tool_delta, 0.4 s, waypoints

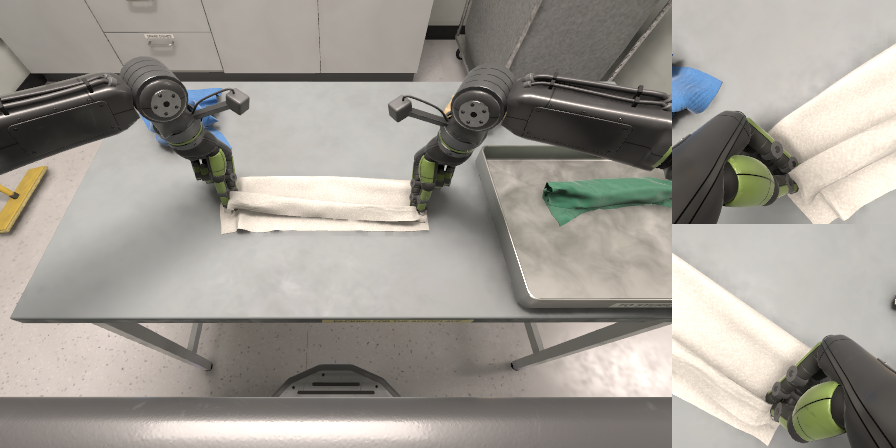R 152 489 348, -11 85 -52, 0 52 85, 0, tips 13 40 123, 24 47 125, 5 45 123, -10 43 56, -22 41 51. L -202 489 361, 11 84 -53, 0 -53 -85, 0, tips 14 -41 126, 27 -48 125, 6 -52 127, -10 -43 56, -22 -42 51. Base. Head 0 58. Camera 1329, 0 85 53, 100 0 0

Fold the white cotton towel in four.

R500499499501500500538t501475502i500532501m501530503r500499506l501498508 L500500500499500500535t502524499i497470501m501475499r500502509l501502506 B500501500
